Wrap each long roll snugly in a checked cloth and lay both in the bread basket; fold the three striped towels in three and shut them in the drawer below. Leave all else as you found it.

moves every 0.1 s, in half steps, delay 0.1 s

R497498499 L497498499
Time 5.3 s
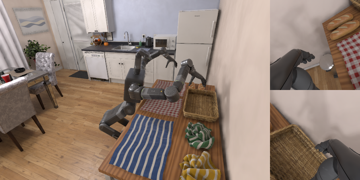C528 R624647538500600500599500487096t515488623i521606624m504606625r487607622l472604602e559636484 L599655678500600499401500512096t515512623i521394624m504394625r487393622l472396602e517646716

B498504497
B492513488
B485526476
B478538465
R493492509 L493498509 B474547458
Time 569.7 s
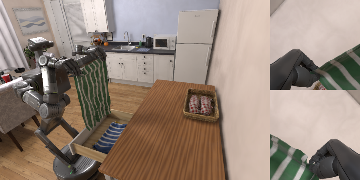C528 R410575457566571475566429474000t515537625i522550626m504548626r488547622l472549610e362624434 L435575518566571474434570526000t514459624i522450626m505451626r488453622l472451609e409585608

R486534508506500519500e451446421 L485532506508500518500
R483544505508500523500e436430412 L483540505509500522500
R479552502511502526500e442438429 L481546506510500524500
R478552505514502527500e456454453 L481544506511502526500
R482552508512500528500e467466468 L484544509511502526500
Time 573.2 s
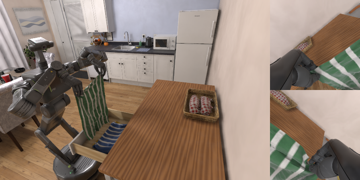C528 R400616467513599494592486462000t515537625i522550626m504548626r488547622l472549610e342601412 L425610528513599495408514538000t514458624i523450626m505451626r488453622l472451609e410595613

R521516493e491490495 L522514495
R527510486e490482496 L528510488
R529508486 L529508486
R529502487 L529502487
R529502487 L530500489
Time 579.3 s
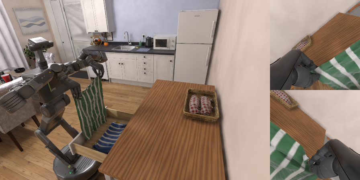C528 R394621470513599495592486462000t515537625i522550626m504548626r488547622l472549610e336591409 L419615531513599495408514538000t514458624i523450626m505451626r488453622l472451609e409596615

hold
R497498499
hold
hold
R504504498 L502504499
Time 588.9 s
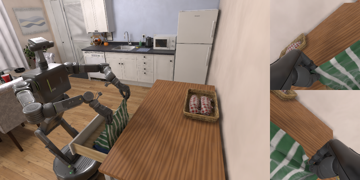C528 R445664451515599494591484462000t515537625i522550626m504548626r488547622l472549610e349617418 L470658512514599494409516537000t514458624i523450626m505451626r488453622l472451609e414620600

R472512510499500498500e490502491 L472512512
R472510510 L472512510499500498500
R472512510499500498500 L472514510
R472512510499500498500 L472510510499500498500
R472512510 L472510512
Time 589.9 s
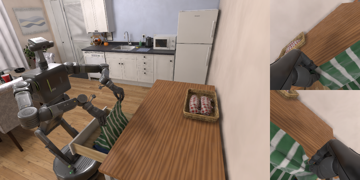C528 R432671455518598493591481462000t515537625i522550626m504548626r488547622l472549610e343621413 L457665517518598492409519537000t514458624i523450626m505451626r488453622l472451609e411624608

R472510510499500498500 L472510510e494502516
R472510510498500496500 L472510510499500498500e494498518
R473512509 L472510512e494504516
R473512509 L472512512499500498500e493510514
R472512510499498498500 L472510510499500498500
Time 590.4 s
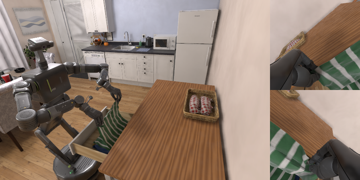C528 R425674458520598492590479462000t515537625i522550626m504548626r488547622l472549610e340624412 L450668519519598492409521537000t514459624i523450626m505451626r488453622l472451609e409626612

R472512510e492504497 L473512509498500496500
R472514510497500499500e494504496 L473510509
R473512509e495506498 L472512512499500498500
R473512509499500498500e493510499 L474510511
R477508508 L478510509499500498500
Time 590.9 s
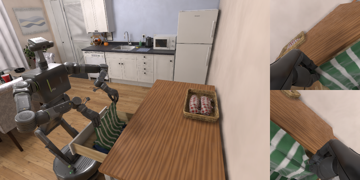C528 R419678460522597491590477463000t515537625i522550626m504548626r488547622l472549610e338625411 L444671522521597491410523537000t514459624i523450626m505451626r488453622l472451609e408628615

R481508506499500498500 L481508506
R487506505 L484506504
R491502504
L496500502
R497498499
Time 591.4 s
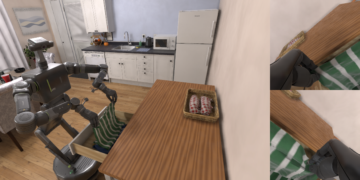C528 R416679461522597491590476463000t515537625i522550626m504548626r488547622l472549610e337627411 L441673523522597491410524537000t514459624i523450626m505451626r488453622l472451609e407629616

hold
hold
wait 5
R493500503499500498500 L493502503499500498500
R487504505 L487508505
R481510506499500498500 L482514508499500498500
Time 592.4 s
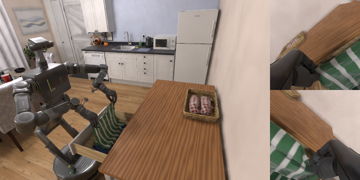C528 R416680462523597491590475463000t515537625i522550626m504548626r488547622l472549610e337627411 L440674523522597490410524537000t514459624i523450626m505451626r488453622l472451609e406629617

R477512508499500498500 L477516508498500496500
R475514508498500496500 L475518508
R475514508498500496500 L475520508498500496500
R477514508498500496500 L478520509
R475514508 L476520510500500496500
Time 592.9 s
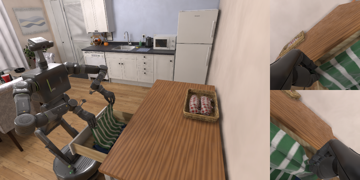C528 R410683464525596490589473463000t515537625i522550626m504548626r488547622l472549610e335631410 L435679525525596489411527536000t514459624i523450626m505451626r488453622l472451609e404633619

R476514510498500496500e499508503 L476518510
R475516508 L475520508498500496500
R475516508498500496500 L475518508
R473518509 L475518508498500496500
R473518509498500496500 L473518509e494506507
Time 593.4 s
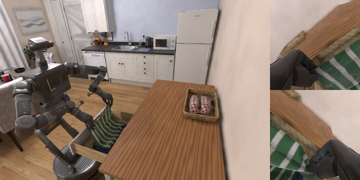C528 R405688466528595489588470464000t515537625i522550626m504548626r488547622l472549610e334634411 L430684527528595488412530536000t514459624i523450626m505451626r488453622l472451609e402637621

R473518509 L474520511498500496500
R476520510498500496500 L476518510
R476520510 L476520510499500498500
R477520508498500496500 L475520508498500496500
R479520507 L477520508
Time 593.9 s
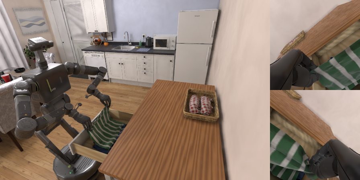C528 R399693468531594488587467464000t515537625i522550626m504548626r488547622l472549610e332639412 L424689529530594487413533536000t514459624i523450626m505451626r488453622l472451609e399639622

R481524506499500498500 L481522506
R483524507 L485522506499500498500
R486526504499500498500e500512504 L487526505
R488526503 L489526505
R490526502 L490526502
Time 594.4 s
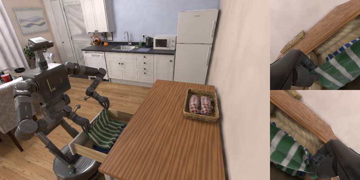C528 R395699469532594487587466464000t515537625i522550626m504548626r488547622l472549610e331643413 L420696531531594487413534536000t514459624i523450626m505451626r488453622l472451609e397643623

R492524501 L494522501
R494522501 L494520502
R496516502 L496514502
R498508501 L498508501
hold
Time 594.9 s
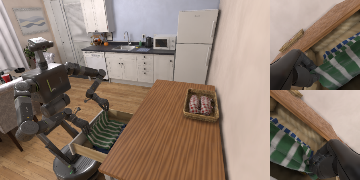C528 R394704470532594487587466464000t515537625i522550626m504548626r488547622l472549610e330645414 L419700531531594487413534536000t514459624i523450626m505451626r488453622l472451609e396646623

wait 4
R502498499
hold
hold
hold
R504504498 L506504498
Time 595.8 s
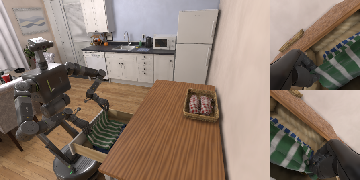C528 R395704470532594487587466464000t515537625i522550626m504548626r488547622l472549610e330645414 L419700531531594487413534536000t514459624i523450626m505451626r488453622l472451609e396646623

R507508497501500502500 L509510496501500502500e506496493
R513512495502500504500 L515516494502500504500
R516514491502500506500 L518518490502500506500
R520514491502500506500 L520518491502500506500
R520514491502500506500 L520514491502500504500
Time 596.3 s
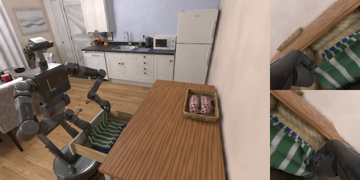C528 R398708468529595488588469463000t515537625i522550626m504548626r488547622l472549610e331645414 L423704530528595488412531536000t514459624i523450626m505451626r488453622l472451609e397646621

R518510492 L521514493502500504500
R518510492502500504500e512492502 L522512491502500504500
R520508491502500504500 L524510490502500504500
R520508491502500504500 L524508490502500504500
R520506491502500504500 L527508491502500504500
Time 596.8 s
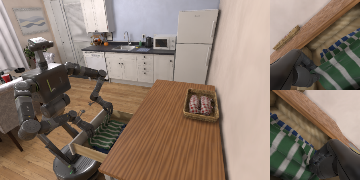C528 R403711466525596490589473463000t515537625i522550626m504548626r488547622l472549610e333644415 L429708527525596489411527536000t514459624i523450626m505451626r488453622l472451609e399646618

R520504491502500504500 L526506489502500504500
R522504491502500504500 L526506489502500504500e513492484
R522504491502500504500 L524508490502500504500
R522506491502500504500 L527508491502500504500
R520506491502500506500 L524508490502500506500
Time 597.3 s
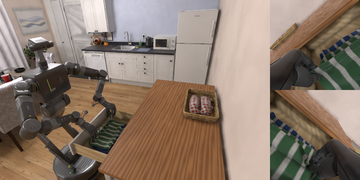C528 R409712464522597491590476463000t515537625i522550626m504548626r488547622l472549610e335643416 L435710525522597491410524537000t514459624i523450626m505451626r488453622l472451609e401645614

R520506491 L526506489502500506500
R522504491502500504500 L524506490502500504500
R522504491502500504500 L525508492502500504500
R522504491502500506500e515488504 L525508492502500506500
R520506491502498506500 L525508492502500506500
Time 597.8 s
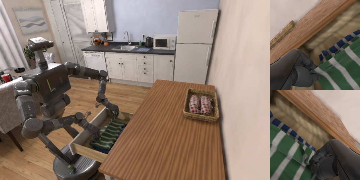C528 R414714462518598493591481462000t515537625i522550626m504548626r488547622l472549610e338642417 L442713522517598493409519537000t514458624i523450626m505451626r488453622l472451609e403644610

R522506491502500506500 L524508490502500504500
R522506491502500504500 L524510490502500504500
R522504491502500504500 L524508490502500504500
R520506491502500506500 L525508492502500506500
R522506491502500506500 L524508490502500506500
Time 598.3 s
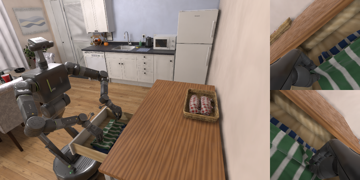C528 R420716460513599495591486462000t515537625i522550626m504548626r488547622l472549610e341641419 L448716520513599494408514538000t514458624i523450626m505451626r488453622l472451609e405644606

R520508491502500504500 L522508491e510492478
R518506492502500504500 L520506491503500503500e509492481
R515504494 L515504494e508496483
R511502495501500502500 L512504497501500502500
hold
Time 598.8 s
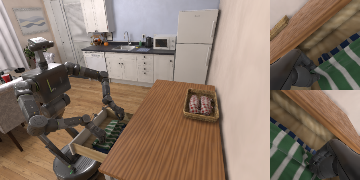C528 R425718458510599496592489462000t515537625i522550626m504548626r488547622l472549610e343641420 L453718518510599496408511538000t514458624i523450626m505451626r488453622l472451609e407643601

hold
hold
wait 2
R504502498501500502500 L502500499501500502500
R507504497 L506504498502500504500
R511506495502500504500 L511506495502500504500
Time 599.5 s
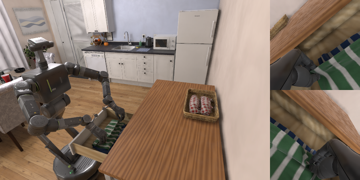C528 R426719458509600496592490462000t515537625i522550626m504548626r488547622l472549610e344641421 L454719518509600496408510538000t514458624i523450626m505451626r488453622l472451609e407643600

R511508495502500504500 L513506495502500504500
R511508495502500504500 L513506495502500504500
R509508496502500504500e513494510 L509506496502500504500
R507506497502500504500 L507504497502500504500
R506504498 L506502498
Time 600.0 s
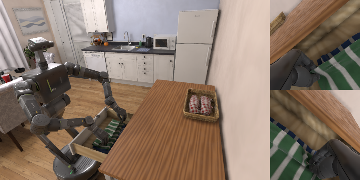C528 R429721457506600498592494462000t515537625i522550626m504548626r488547622l472549610e346640423 L457721517505600497408506538000t514458624i523450626m505451626r488453622l472451609e408643597

hold
R499500498
L498498501
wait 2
Rt502517494i498492497m500496497r500502500l500502500 L500498500t502484494i498509496m500504497r500498500l500498501
R500498500t501504497i499504500m500507499r499511501l498509501 L502498499t501497498i499496501m499494499r499489501l498491501
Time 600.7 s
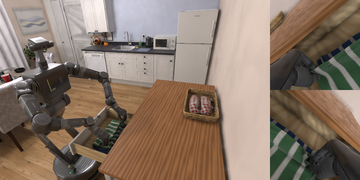C528 R429722456505600498592494462000t515538625i522551626m504548626r488547622l472549610e347640423 L458721516505600497408506538000t515458624i523449626m504451626r488453622l472451609e408643596

R502498499t500490499i499516500m500517500r499521501l499520501 L504498498t501512500i499486501m499485500r499480500l499481501
R504498498t500484500i500519500m500520501r500522500l500521500 L504496498t501517500i500482500m500482500r500480500l501480500
R506498498t500483501i500518499m500514499r501514499l501515499 L503496497t501518500i499483498m500485499l502488499
R506498498t500491500i500508499m500509499r501506499l502506499 L505498496t500509500i499491498m500492499l501494499
R505498496t500497500l501503499 L506498498i499497500m500497500
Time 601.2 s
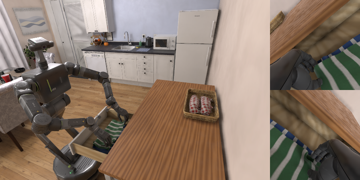C528 R430722456505600498592494462032t515523624i521571625m504569625r488571622l472572610e347640424 L459721516505600498408505538030t515476624i521431625m504431625r487431622l472430609e408643595

R506496498 L506498498
R506496498 L504496498
R504498498 L504496498
R504498498 L506498498
R504498498
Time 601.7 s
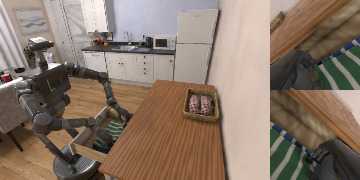C528 R432722455505600498592494462034t515522624i521571625m504572625r488572621l472574609e348640425 L461721515505600498408505538031t515476624i521431626m504430625r487430622l472428609e408643594

R504498498 L501498497
R504498498
hold
L498496501
hold
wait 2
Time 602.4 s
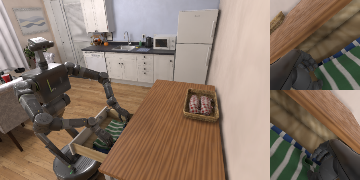C528 R433722455505600498592494462034t515522624i521571625m504572625r488572621l472574609e348640425 L461721515505600497408506538031t515476624i521431626m504430625r487430622l472428609e408643594

R503496497 L500496500
R507496495 L500494500
R512494493 L500492500
R515492494 L498490501
R518490490 L498486501
R518488490 L498484501
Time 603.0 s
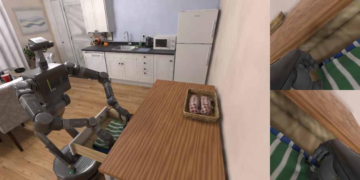C528 R436721453505600498592494462034t515522624i521571625m504572625r488572621l472574609e350640426 L461720515505600497408506538031t515476624i521431626m504430625r487430622l472428609e409642594

R514484492 L498482501
R510482493500500500500 L496480502
R505480496 L496480502
R499480498 L496480502
R498478501 L494482502
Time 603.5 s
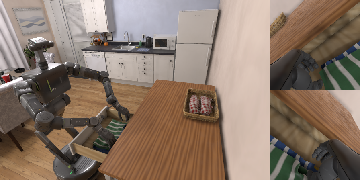C528 R439718452505600498592495462034t515522624i521571625m504572625r488572621l472574609e350638426 L461716515505600497408506538031t515476624i521431626m504430625r487430622l472428609e409641596

R496478502 L494482501
R496478502e502484495 L494484502
R494480501 L494484502
R494482501 L494486502
R492486501 L494490501
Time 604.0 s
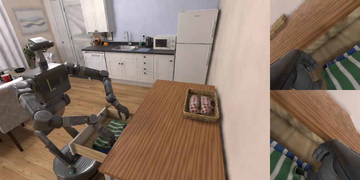C528 R438713452505600498592494462034t515522624i521571625m504572625r488572621l472574609e350635424 L460712516505600497408506538031t515476624i521431626m504430625r487430622l472428609e409639597

hold
hold
hold
R490478507 L493480503e507484506
R481458512 L483460507
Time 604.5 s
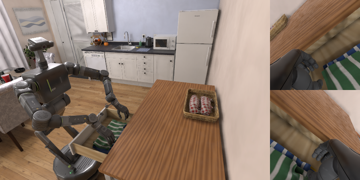C528 R438712452505600498592495462034t515522624i521571625m504572625r488572621l472574609e350634423 L459711516505600498408505538031t515476624i521431626m504430625r487430622l472428609e410638598

R470438517499500498500 L474440511
R460430519e484464472 L464432513499500498500
R452428520499500498500e481462471 L461430515
R450434519e480466474 L455436517
R444442517e476474473 L451442519
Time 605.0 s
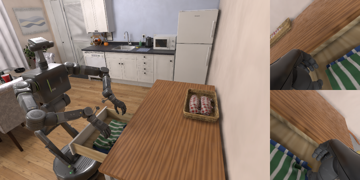C528 R429697456507600497592493462034t515522624i521571625m504572625r488572621l472574609e345626416 L452697519506600497408507538031t515476624i521431626m504430625r487430622l472428609e410631606

R440446513e473472472 L448444520
R432450509 L440450523
R429452506 L436452523
R427458503 L436460523
R432466499 L440464521
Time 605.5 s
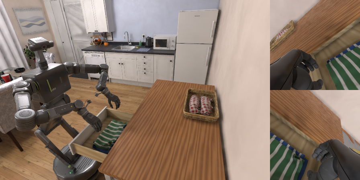C528 R413684459507600497592493462034t515522624i521571625m504572625r488572621l472574609e336620409 L438684524506600497408507538031t515476624i521431626m504430625r487430622l472428609e408627615

R443476498 L448474520
R456482499 L459482515
R474490500 L476490510
hold
hold
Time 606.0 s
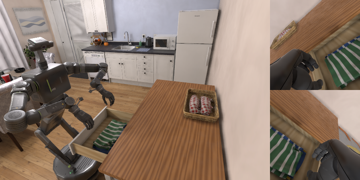C528 R402679459507600498592493462034t515522624i521571625m504572625r488572621l472574609e331619405 L428679528506600497408507538031t515476624i521431626m504430625r487430622l472428609e407626618

hold
hold
R511508500t500499500i500502500m500501500r500502500l500501500
R524522496e514504507
R539538494
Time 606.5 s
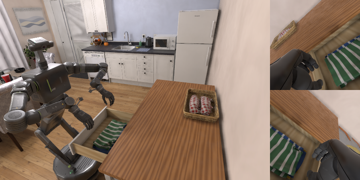C528 R404681458506600498592493462035t515522624i521572625m504572625r488573621l472574609e332620406 L428679528506600497408506538031t515476624i521431626m504430625r487430622l472428609e407626618

R549546492l500501500
R551550493500500500500
R550550494
R547552493501500502500
R545554494e531522526
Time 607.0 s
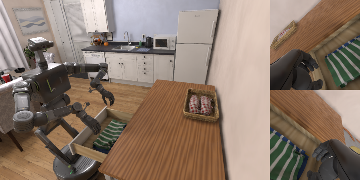C528 R416693457505600498592494462037t515521624i521573625m504572625r488573621l472575609e339626411 L429679528506600497408506538031t515476624i521431626m504430625r487430622l472428609e407626618

R547554493
R545556494
R543558493
R536556493
R526558495
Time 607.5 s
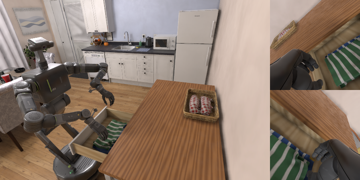C528 R428708455504600498592495462037t515521624i521573625m504572625r488573621l472575609e345633419 L429679528506600497408506538031t515476624i521431626m504430625r487430622l472428609e407626618

R516554497e513526525
R507546497
R504534498
R500520500
hold
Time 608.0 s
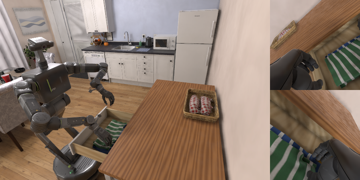C528 R431719455505600498592495462037t515521624i521573625m504572625r488573621l472575609e347638423 L429679528506600497408507538031t515476624i521431626m504430625r487430622l472428609e407626618

R497498499
hold
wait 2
R497504499
R496510500
R496510502
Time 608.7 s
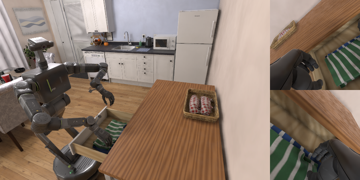C528 R431721454505600498592495462037t515521624i521573625m504572625r488573621l472575609e347639423 L429679528506600497408506538031t515476624i521431626m504430625r487430622l472428609e407626618

hold
hold
hold
Rt500505500i500496500m500495500r500495500l500495500
hold
Rm500495500r500495500l500495500
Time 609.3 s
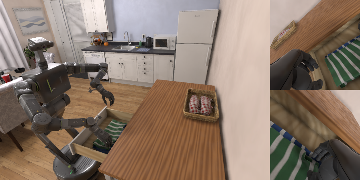C528 R431722455505600498592495462030t515524624i521570625m504569625r488570621l472572609e347640424 L429679528506600497408506538031t515476624i521431626m504430625r487430622l472428609e407626618

Rt500504500i500496500m500495500r500495500l500495500
Rm500495500r500495500l500495500
Rt500503500i500497500m500495500r500495500l500495500
Rt500504500i500496500m500495500r500495500l500495500
Rt500504500m500495500r500495500l500495500
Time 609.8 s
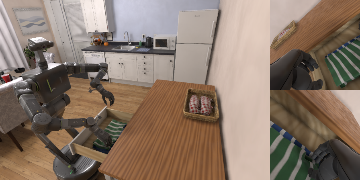C528 R431722455505600498592495462019t515529624i521566625m504562625r488563622l472564609e347640424 L429679528506600497408506538031t515476624i521431626m504430625r487430622l472428609e407626618

Rt500504500i500496500m500495500r500495500l500495500
Rt500504500i500496500m500495500r500495500l500495500
Rt500504500i500496500m500495500r500495500l500495500
Rt500504500i500496500m500495500r500495500l500495500
Rt500504500i500496500m500495500r500495500l500495500
